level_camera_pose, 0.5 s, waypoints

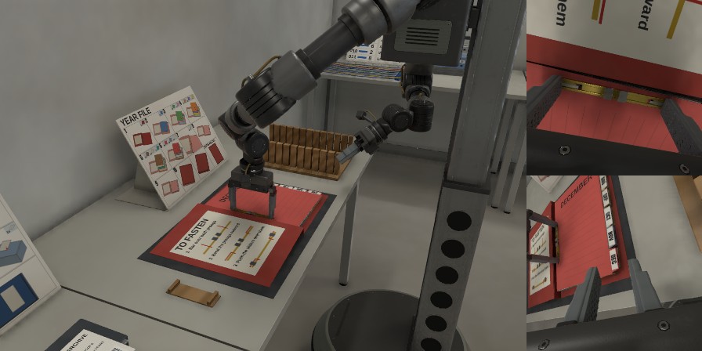R 253 577 1338, -78 62 -10, 33 53 78, 32. L -25 660 1157, 0 100 0, -92 0 40, 110. Base. Camera 690, 0 43 90, 100 -1 0
R563644584422562490533553578032 L494665539500600500408500540110 B500500500

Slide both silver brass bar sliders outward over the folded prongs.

L494663539500600500408500540036
